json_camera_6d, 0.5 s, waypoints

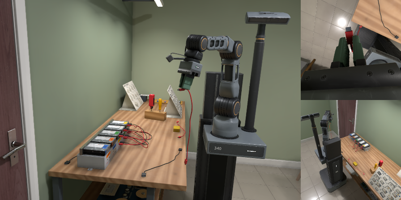R 148 -60 986, -26 96 7, -42 -18 89, 11. Base. Camera 598, 3 -98 -20
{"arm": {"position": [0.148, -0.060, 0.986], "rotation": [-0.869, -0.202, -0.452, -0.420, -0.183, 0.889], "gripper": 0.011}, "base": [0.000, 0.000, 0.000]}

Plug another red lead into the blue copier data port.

{"arm": {"position": [0.078, -0.090, 1.152], "rotation": [-0.921, -0.273, -0.277, -0.230, -0.191, 0.954], "gripper": 0.000}, "base": [0.000, 0.000, 0.000]}
